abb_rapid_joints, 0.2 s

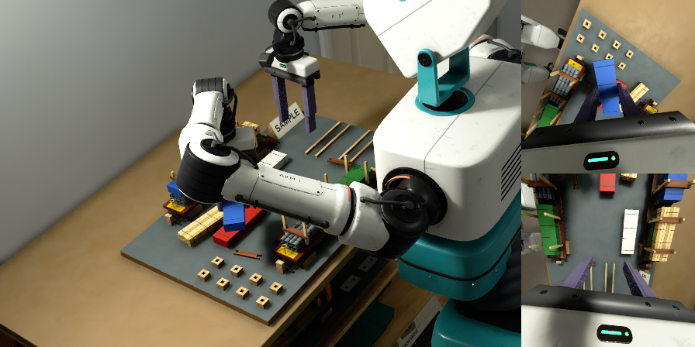R joints 97 32 -83 84 -83 99 -27, 512 -154 147, 0 5 -100, 98 -17 -1, 74. L joints 123 32 -116 96 -64 80 2, 470 155 150, 1 0 -100, 80 60 1, 42. Torso joints 343. Base. Camera -486 1152 1203, 53 -61 -58, -81 -56 -15
T_ROB_R: MoveAbsJ [97.1,32.3,-82.7,84.4,-83.0,99.1,-26.7], vmax, fine, tool0;
T_ROB_R: g_MoveTo 73.7;
T_ROB_L: MoveAbsJ [122.8,31.8,-116.0,96.2,-64.0,80.5,2.5], vmax, fine, tool0;
T_ROB_L: g_MoveTo 41.7;
Set_torso [343.1];
Set_base [0.0,0.0,0.0];

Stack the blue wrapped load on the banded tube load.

T_ROB_R: MoveAbsJ [96.7,30.1,-83.2,73.1,-85.1,97.9,-34.3], vmax, fine, tool0;
T_ROB_L: MoveAbsJ [123.9,31.0,-114.3,102.9,-63.2,79.4,-2.7], vmax, fine, tool0;
T_ROB_L: g_MoveTo 29.8;
